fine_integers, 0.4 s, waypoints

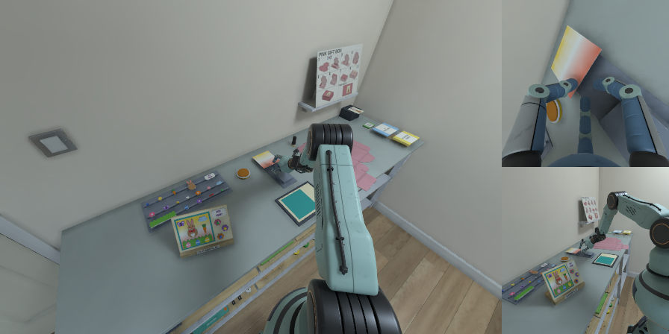R 608 -395 49, 76 -1 -65, -65 0 -76, 28, tips 0 -22 147, 19 11 147, -19 11 147. Base. Camera 38 164 769, 60 -41 -68, -56 -83 0
60813,-39451,4912,-16994,17139,-7963,2770,0,-2199,14669,1905,1074,14656,-1890,1066,14656,0,0,0

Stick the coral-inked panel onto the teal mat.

63999,-39624,2985,-17016,17199,-7858,2751,0,-2211,14671,1927,1054,14680,-1927,1050,14683,0,-9,0
